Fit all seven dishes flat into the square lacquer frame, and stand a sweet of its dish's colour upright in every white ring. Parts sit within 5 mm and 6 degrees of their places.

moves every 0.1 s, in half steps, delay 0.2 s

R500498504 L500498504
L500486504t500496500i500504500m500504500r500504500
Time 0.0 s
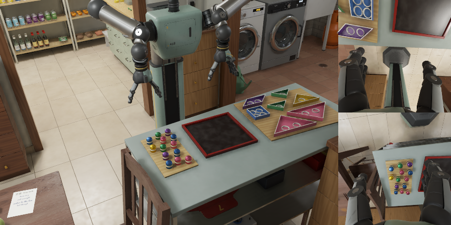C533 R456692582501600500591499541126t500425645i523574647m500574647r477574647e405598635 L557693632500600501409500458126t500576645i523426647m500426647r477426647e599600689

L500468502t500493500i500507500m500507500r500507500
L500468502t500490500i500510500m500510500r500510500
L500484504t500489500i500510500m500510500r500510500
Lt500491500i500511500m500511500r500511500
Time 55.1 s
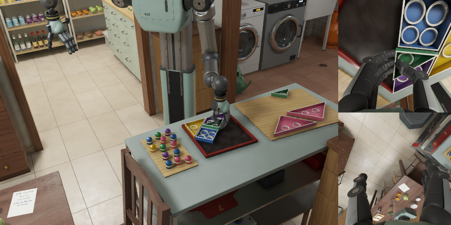C533 R351642628500600499592499460126t500425645i523574647m500574647r477574647e356548700 L550739583505600500408504540000t500509644i523494646m500494646r477494646e545686671

L498508500
L498508500
hold
L500500502
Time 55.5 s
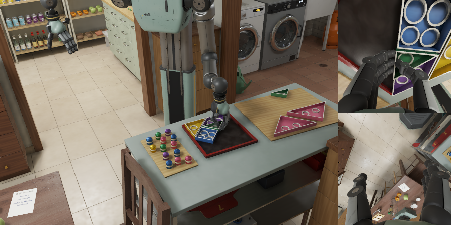C533 R351642628500600499592499460126t500425645i523574647m500574647r477574647e356548700 L549741583504600500408504540000t500509644i523494646m500494646r477494646e544686671

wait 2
L502498500t500479488i500514493m500513493r500514493
Lt500492496i500505498m500505498r500505498
Lt500501500i500499500m500499500r500499500
hold
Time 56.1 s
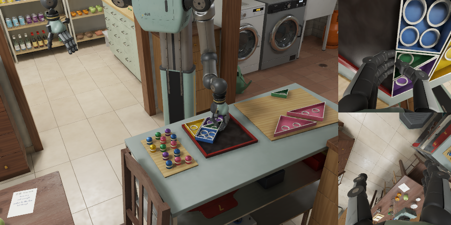C533 R351642628500600499592499460126t500425645i523574647m500574647r477574647e356548700 L549742583504600500408504540000t500509644i523494647m500494646r477494646e544686671

L500500502i500499500m500499500r500499500
Lt500500499m500499500r500499500
Lt500502500i500498500m500498500r500498500
L502496500t500507500i500492499m500492499r500492499
L502480500t500512500i500489499m500490499r500490499
L508460501498496500500t500508501i500491500m500492500r500492500
L539446508498482500500t500504501
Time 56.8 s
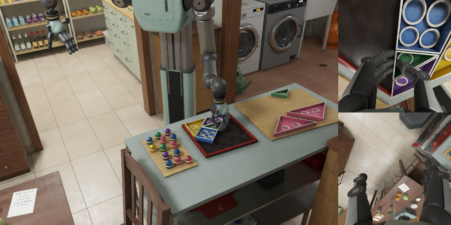C533 R351642628500600499592499460126t500425645i523574647m500574647r477574647e356548700 L549742583504600500408504540005t500513644i523490647m500490646r477490647e544686671

L574444514496468502500t500500501
L604462517494456505500
L619486519494448505500
L627498518494444505500
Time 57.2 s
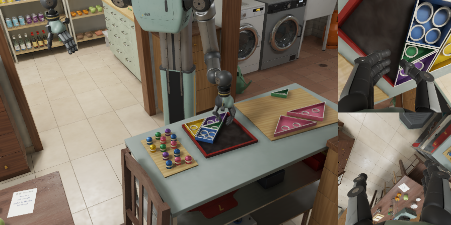C533 R351642628500600499592499460126t500425645i523574647m500574647r477574647e356548700 L557731584504600498404505527020t500520645i523482647m500483646r477482646e549686671

L631500520494442505500
L629500520495442507500
L629500520497444506500
L629502520497444506500
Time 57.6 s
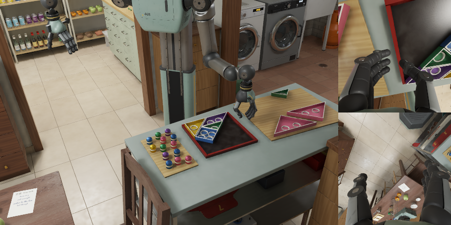C533 R351642628500600499592499460126t500425645i523574647m500574647r477574647e356548700 L584729588501600495401500486020t500520645i523482647m500482646r477482647e546686668

L629500518495444507500
L629500518495444509500
L627500518497446508500
L627504520497444510500
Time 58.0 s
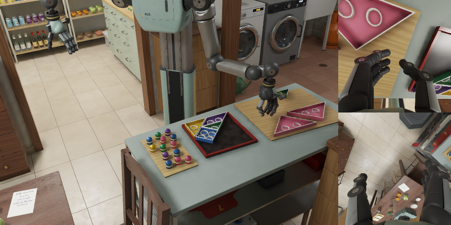C533 R351642628500600499592499460126t500425645i523574647m500574647r477574647e356548700 L612729592497600490416493446020t500520645i523482647m500482646r477482647e552685655

L619510519497448510500
L590520514499458506500
L551528508500472504500
L521518506
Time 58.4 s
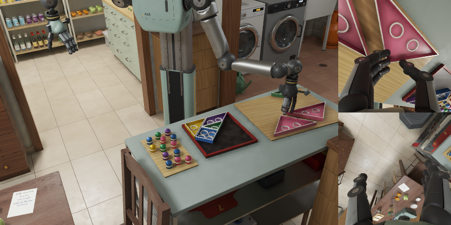C533 R351642627500600499592499460126t500425645i523574647m500574647r477574647e356548700 L640730595493599486446484417020t500520645i523482647m500482646r477482647e566677639

L504504504500498498500
L498498502500500498500
hold
L500500502t500498500i500502500m500501500r500502500
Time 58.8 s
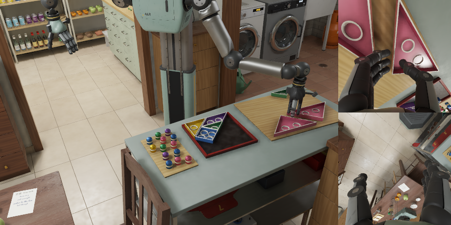C533 R351642627500600499592500460126t500425645i523574647m500574647r477574647e356548700 L647735596493599485458483411020t500520645i523482647m500482646r477482647e570673634

L500516502t500494500i500505500m500504500r500505500
L500530502
L500528502t500494500i500505500m500505500r500505500
L500520502t500494500i500505500m500505500r500505500
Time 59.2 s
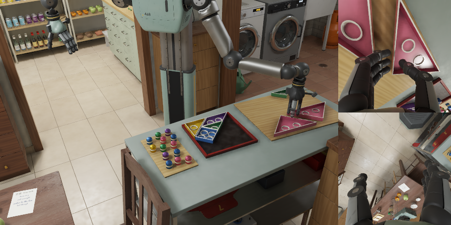C533 R351642628500600499592500460126t500425645i523574647m500574647r477574647e356548700 L647736596493599485458483411017t500518645i523483647m500483646r477484647e570673633

L498512502t500494500i500505500m500505500r500505500
Lt500494500i500505500m500505500r500505500
Lt500499500i500505500m500505500r500505500
Li500505500m500505500r500502500
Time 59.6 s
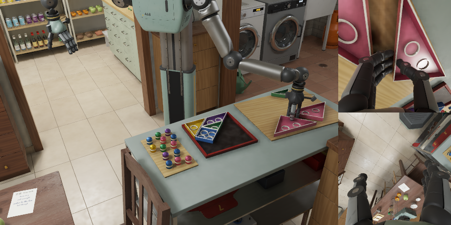C533 R351642627500600499592500460126t500425645i523574647m500574647r477574647e356548700 L647741596493599485457483411005t500511645i523489647m500489646r477490647e570672631

Lt500493497i500503499m500502499r500503499
Lt500481490i500507496m500507496r500508496
Lt500471482i500512493m500512493r500514493
Lt500469480i500515492m500515493r500516492
Lt500471481
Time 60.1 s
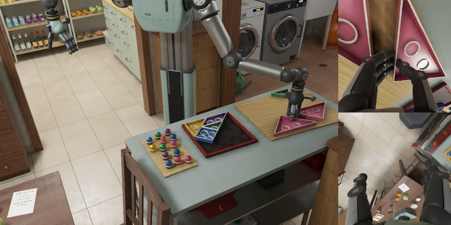C533 R351642627500600499592500460126t500425645i523574647m500574647r477574647e356548700 L647742596493599485458483411000t500509645i523493647m500493646r477493647e569672631

hold
Lt500471482
L500494502m500514493
L500488502
L500480502498500500500
L500472502
L498464502
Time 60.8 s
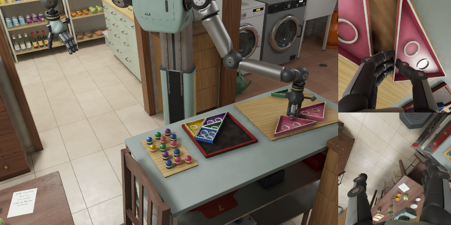C533 R351642627500600499592500460126t500425645i523574647m500574647r477574647e357548700 L647741596493599485458484411000t500508645i523493646m500493646r477493646e570672631

L500462504
L500468504
L500480502
hold
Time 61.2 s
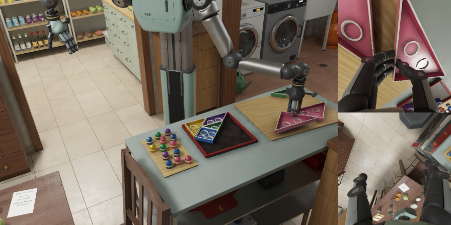C533 R351642627500600499592500460126t500425645i523574647m500574647r477574647e357548700 L647734596494599485457483411000t500508645i523493646m500493646r477493646e570673634

hold
L498498502498500502500
hold
L496494502
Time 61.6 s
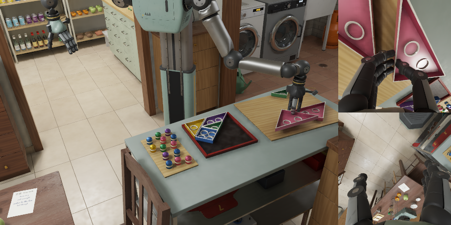C533 R351642627500600499592500460126t500425645i523574647m500574647r477574647e356548700 L647732596493599485457483411000t500508645i523493646m500493646r477493646e571673635

L481484496
L459474490
L423476480
L396486471498498500500
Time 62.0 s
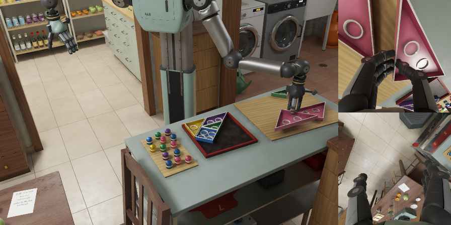C533 R352642627500600499592500460126t500425645i523574647m500574647r477574647e356548700 L645731596493599484458483411000t500508645i523493646m500493646r477493646e570674636

L383492465
L383494465
L381496465
L386498466496498502500
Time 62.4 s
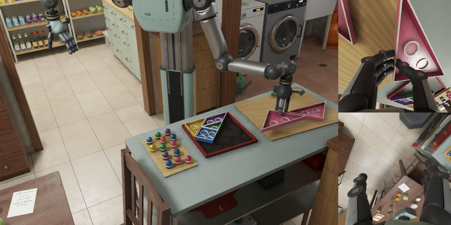C533 R351642627500600499592500460126t500425645i523574647m500574647r477574647e357548700 L625728589494599484458483411000t500508645i523493646m500493646r477493646e560681644

L385498464
L385496464
L385496464
L383498465498498502500
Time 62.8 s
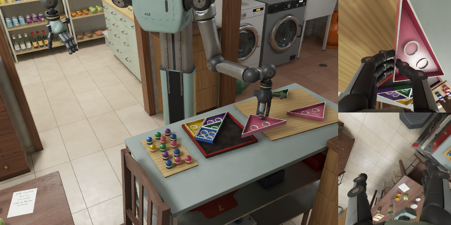C533 R351642627500600499592500460126t500425645i523574647m500574647r477574647e357548700 L598728581493598483459482411000t500508645i523493646m500493646r477493646e550685652

L386502466
L392506468
L423516476496500500500
L456524487e443504492
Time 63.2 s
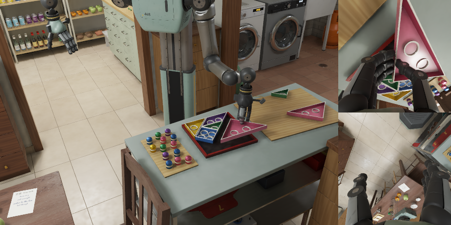C533 R351642627500600499592500460126t500425645i523574647m500574647r477574647e356548700 L572729573493598483460482410000t500508645i523493646m500493646r477493646e546686656

L479518496e459502492
Le485500496
hold
hold
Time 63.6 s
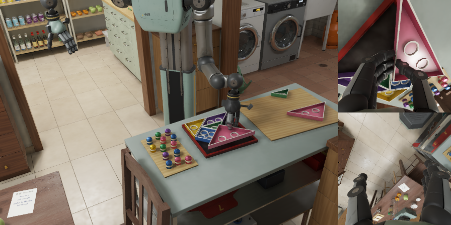C533 R351642627500600499592499460126t500425645i523574647m500574647r477574647e356548700 L560733569493598482460481410000t500508645i523493646m500493646r477493646e537687655

L502498502
hold
L500500502
L502504502498500500500
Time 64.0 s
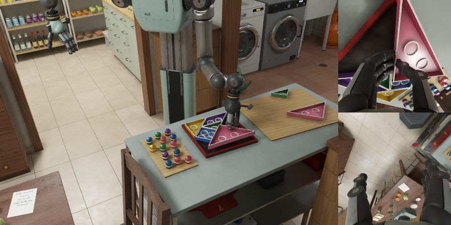C533 R351642628500600499592499460126t500425645i523574647m500574647r477574647e356548700 L560733569493598482460481410000t500508645i523493646m500493646r477493646e537687655

L502508502496498500500
L502508502
L500508500
L500508502
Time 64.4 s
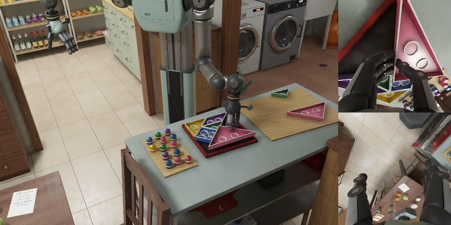C533 R351642628500600499592499460126t500425645i523574647m500574647r477574647e356548700 L561735569493598481461480410000t500508645i523493646m500493646r477493646e533687655

L498510502
L498508502
L496506504
L498508504
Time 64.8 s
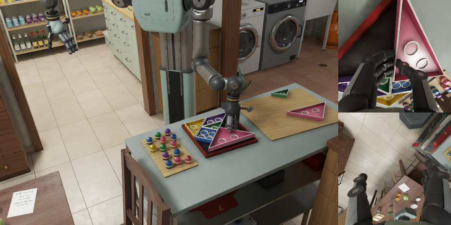C533 R351642628500600499592499460126t500425645i523574647m500574647r477574647e356548700 L560737569493598481461480410000t500508645i523493646m500493646r477493646e529686653

L500508504
L500508502
L500508502
L500508500
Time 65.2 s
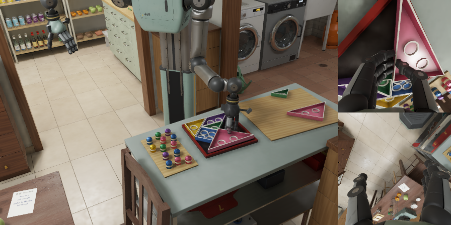C533 R351642628500600499592499460126t500425645i523574647m500574647r477574647e356548700 L560740570493598481461479410000t500508645i523493646m500493646r477493646e526686653

L502508500
hold
hold
L502498504
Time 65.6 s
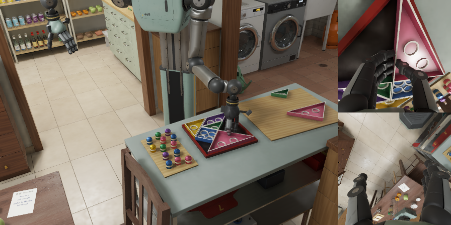C533 R351642628500600499592499460126t500425645i523574647m500574647r477574647e356548700 L560742569493598481461480410000t500508645i523493646m500493646r477493646e522685651

hold
L502498502500500500500t500479488i500511495m500510495r500512494
Lt500494498i500503499m500503499r500503499
Lt500501500i500499500m500499500r500499500
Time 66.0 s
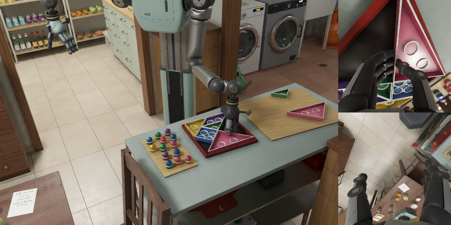C533 R351642628500600499592499460126t500425645i523574647m500574647r477574647e356548700 L560742570493598481461479410000t500508645i523493646m500493646r477493646e522685651

hold
Li500499500m500499500r500499500
Lt500500499r500499500
Lt500503499i500497500m500497500r500497500
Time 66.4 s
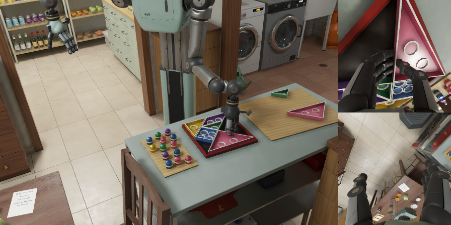C533 R351642628500600499592499460126t500425645i523574647m500574647r477574647e356548700 L560742569494598481461480410002t500511645i523491647m500491646r477492647e522685651

Lt500507499i500493500m500492500r500492500
L502496502t500510500i500492500m500491500r500491500
L502478502t500507500m500494500
L511458505r500497500
L540446518500494500500
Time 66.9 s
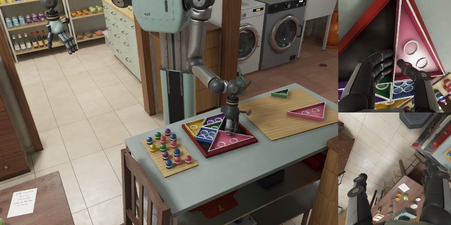C533 R351642628500600499592499460126t500425645i523574647m500574647r477574647e356548700 L560742569494598481461480410013t500516645i523486647m500485646r477485647e522685651

L568444533502488502500m500499500
L593460544502482502500
L612482550502480502500
L617496553504478502500
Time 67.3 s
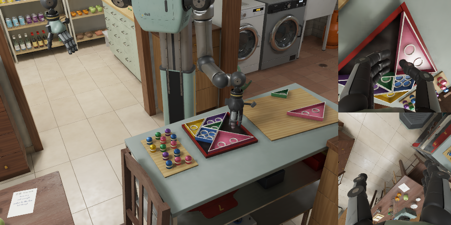C533 R351642628500600499592499460126t500425645i523574647m500574647r477574647e356548700 L567731573495598481465480408020t500520645i523482647m500483646r477482647e540687658

L617500553504478502500
L617502555504478502500
L617500553504478500500
L617500553504478500500
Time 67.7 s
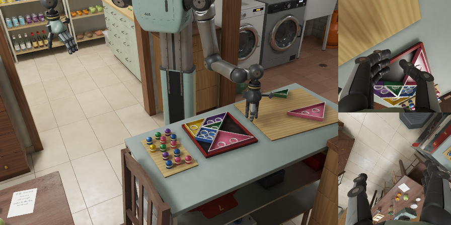C533 R351642628500600499592499460126t500425645i523574647m500574647r477574647e356548700 L592729584496598482481482404020t500520645i523482647m500482646r477482647e548686659

L615500554504480500500
L617500555504480500500
L615500554504478500500
L615500554504478500500
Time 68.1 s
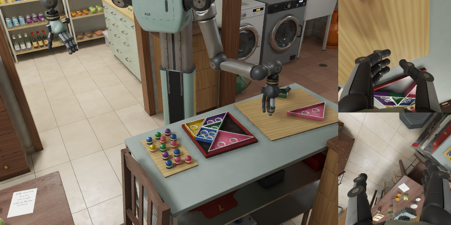C533 R351642628500600499592499460126t500425645i523574647m500574647r477574647e356548700 L618729596498599485497485401020t500520645i523482647m500482646r477482647e556684654

L617498555506478497500
L617498555506478497500
L615500554504480498500
L615502554504480498500
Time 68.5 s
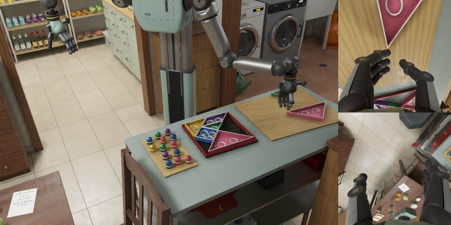C533 R351642627500600499592499460126t500425645i523574647m500574647r477574647e356548700 L644729607500599487513487402020t500520645i523482647m500482646r477482647e569678646

L604508551506480497500
L574518536506484497500
L545524521504490498500
L519516510
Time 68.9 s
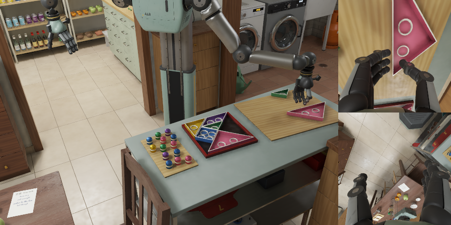C533 R351642627500600499592499460126t500425645i523574647m500574647r477574647e356548700 L668731619502599490528490405020t500520645i523482647m500482646r477482647e585665638

hold
hold
L498498502
hold
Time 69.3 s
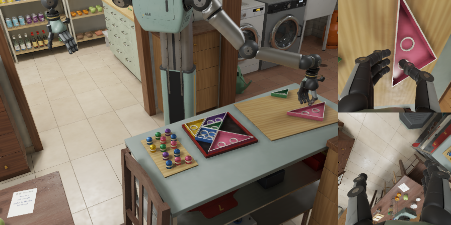C533 R351642627500600499592500460126t500425645i523574647m500574647r477574647e356548700 L674734621503600492532491406020t500520645i523482647m500482646r477482647e590660636

hold
L498498504
hold
hold
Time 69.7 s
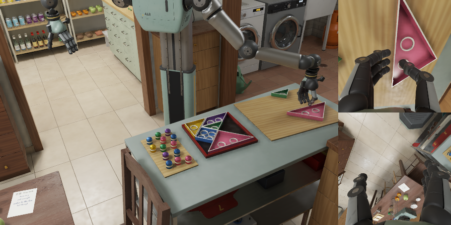C533 R351642627500600499592500460126t500425645i523574647m500574647r477574647e356548700 L674734621503600492532491406020t500520645i523482647m500482646r477482647e590660636

L498500502500498500500
L498514500t500497500i500504500m500503500r500504500
L498528500498498498500t500496500i500505500m500504500r500505500
L500528502t500496500i500505500m500504500r500505500
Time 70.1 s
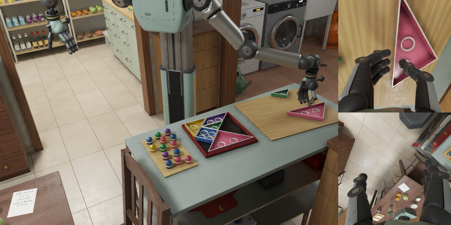C533 R351642627500600499592500460126t500425645i523574647m500574647r477574647e356548700 L674734621503600492533491406020t500520645i523482647m500482646r477482647e589661636

L498522502t500496500i500505500m500504500r500505500
L500508502t500496500i500505500m500504500r500505500
L498502502t500496500i500505500m500504500r500505500
Lt500496500i500505500m500504500r500505500
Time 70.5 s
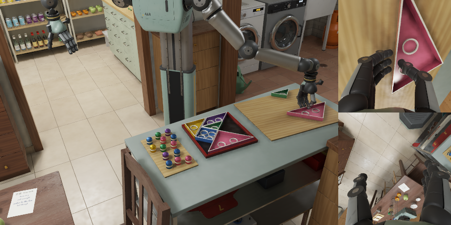C533 R351642627500600499592500460126t500425645i523574647m500574647r477574647e357548700 L674740621504600491534490406012t500516645i523488647m500486646r477487647e590660635

Lt500496500i500506500m500505500r500505500
Lt500496500i500504500r500504500
Lt500501500i500501499m500505500r500501499
Lt500495498i500504498m500502499r500504498
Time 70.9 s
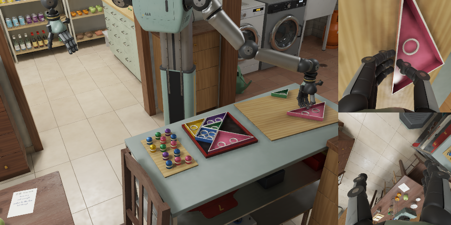C533 R351642627500600499592500460126t500425645i523574647m500574647r477574647e356548700 L674741621504600491534490406004t500512645i523493647m500491646r477493647e589660635

Lt500483491i500510495m500507496r500510495
Lt500473484i500515493m500512494r500515493
Lt500471482i500516492m500513493r500516492
hold
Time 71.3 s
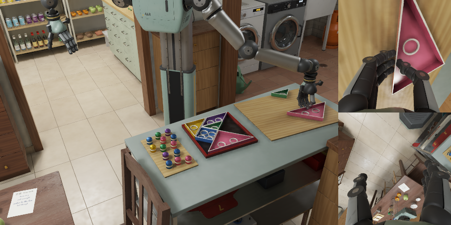C533 R351642627500600499592500460126t500425645i523574647m500574647r477574647e356548700 L674741621504600491534490406000t500511644i523495646m500494645r477494646e589660635

Lt500473483i500516492
L500488502m500512494
L500480502
L500470502
L498462502
L498462504
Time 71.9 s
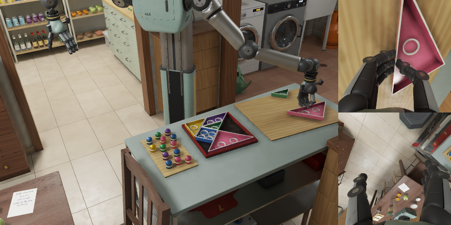C533 R352642627500600499592500460126t500425645i523574647m500574647r477574647e356548700 L674739621504600492534491406000t500510644i523495646m500495645r477495646e589660635

L500468504
L500480504
hold
hold
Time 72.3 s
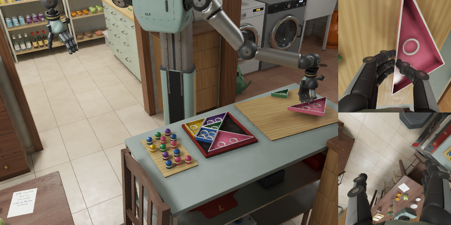C533 R351642627500600499592500460126t500425645i523574647m500574647r477574647e356548700 L674732621504600492534491406000t500510644i523495646m500495645r477495646e589661636

hold
L479486496498510500500
L456476489498522500500
L425478478500536498500
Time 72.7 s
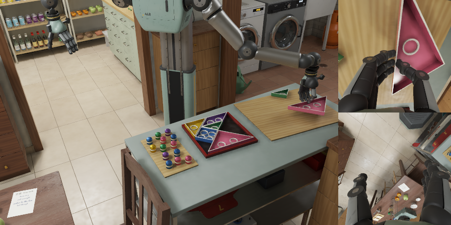C533 R352642627500600499592500460126t500425645i523574647m500574647r477574647e356548700 L674732621504600492534491406000t500510644i523495646m500495645r477495646e589661636

L400484469500546498500
L385494462498550500500
L383496463498552502500
L385496464498552502500
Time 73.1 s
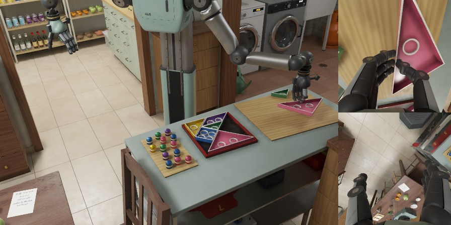C533 R351642627500600499592500460126t500425645i523574647m500574647r477574647e356548700 L659728616503600491509491401000t500510644i523495646m500495645r477495646e578672643

L387496464498552502500e437532545
L387498462498552502500
L385498462498552500500
L387496464500550500500
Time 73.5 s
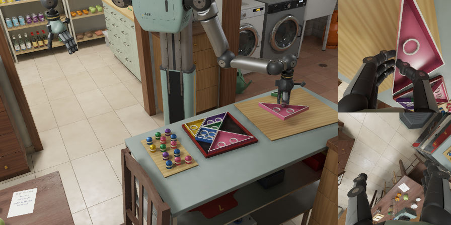C533 R351642627500600499592500460126t500425645i523574647m500574647r477574647e357548700 L633728607499600491470491405000t500510644i523495646m500495645r477495646e564681655

L387496464500550502500
L387498462498552502500
L387498462498550502500
L387500460498550500500
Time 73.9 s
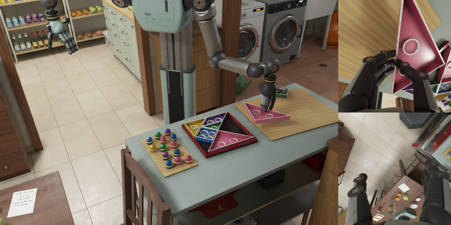C533 R351642627500600499592500460126t500425645i523574647m500574647r477574647e356548700 L608728599496600493436492424000t500510644i523495646m500495645r477495646e553685663

L396506465498548500500
L423518474498536502500
L458526487500522502500
L483518496
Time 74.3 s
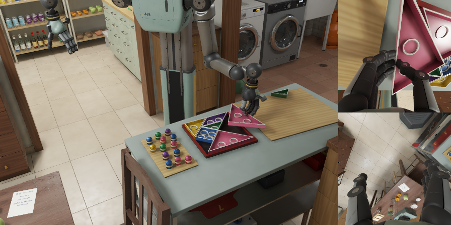C533 R351642628500600499592500460126t500425645i523574647m500574647r477574647e356548700 L583729590494600495412492454000t500510644i523495646m500495645r477495646e546686667

L498504500498502502500
hold
hold
hold
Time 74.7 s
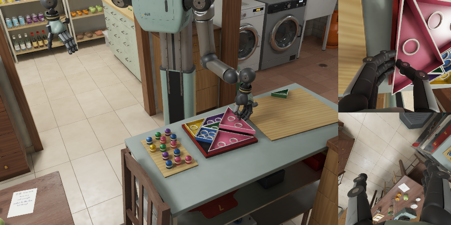C533 R351642627500600499592499460126t500425645i523574647m500574647r477574647e356548700 L577733588492600496408491463000t500510644i523495646m500495645r477495646e542687666

L502498502
L504498502
hold
L502498502
